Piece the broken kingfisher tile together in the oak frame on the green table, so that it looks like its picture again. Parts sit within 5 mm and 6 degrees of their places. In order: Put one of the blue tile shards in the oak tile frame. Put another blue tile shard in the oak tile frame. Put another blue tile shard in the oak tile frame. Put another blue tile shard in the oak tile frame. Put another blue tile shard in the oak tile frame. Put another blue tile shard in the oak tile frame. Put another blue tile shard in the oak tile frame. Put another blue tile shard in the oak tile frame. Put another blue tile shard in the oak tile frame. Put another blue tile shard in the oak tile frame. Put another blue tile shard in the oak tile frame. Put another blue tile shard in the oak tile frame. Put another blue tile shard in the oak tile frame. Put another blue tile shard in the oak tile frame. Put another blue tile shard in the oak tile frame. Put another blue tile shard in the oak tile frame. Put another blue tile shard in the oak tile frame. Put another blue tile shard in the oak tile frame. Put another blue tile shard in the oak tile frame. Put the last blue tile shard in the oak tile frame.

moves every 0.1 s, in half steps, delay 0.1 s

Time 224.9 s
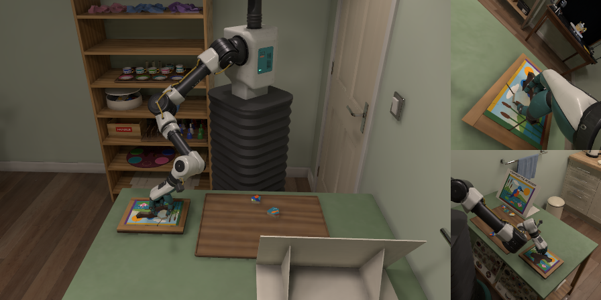C529 R438715514500600499400500493018t515523624i515570625m507544567r490541559l479541554e435634586

hold
hold
hold
Rt500503500i501497500
Rt500501500i500500501
Rt500498500i500502500
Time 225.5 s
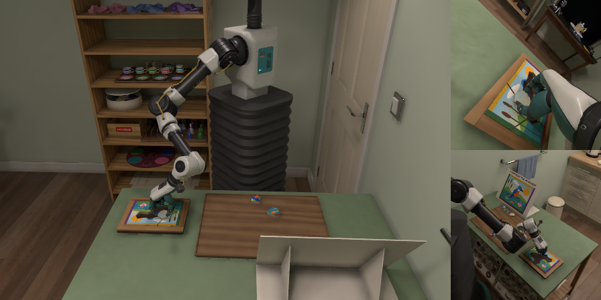C529 R438715514500600500400500493018t515524624i515571625m507544567r490541559l479541554e436634586

Rt500495500i500503500
Ri500503499
Ri500502500
hold
hold
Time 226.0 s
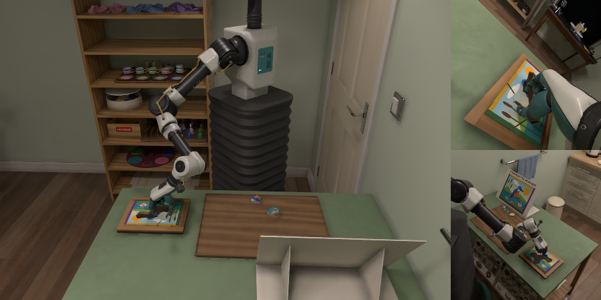C529 R438715514500600500400500493025t515519624i514574625m507544567r490541559l479541554e436634586

hold
Rt500499500
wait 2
R501490501
R501484501
R500478500m500500502r500500502l500500501
R504476499500498500500t500496500i500504500m500500504r500498503l500499503
R523474492500492500500m500500506r500498503l501498503
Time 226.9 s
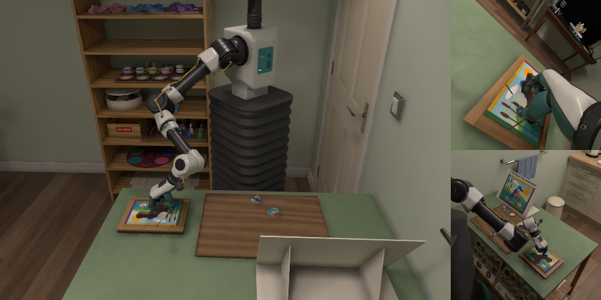C529 R438712514500600499400500493026t515518624i514575625m507543569r491541561l478540555e433630584

R546476488500484500500r500498503l501498503
R574480480500474500500m500500503r500500502l501499502
R594484475500464500500i501501500m500500502r500500502l500500502
R607484471501460501500
R609486470501458501500r500500502
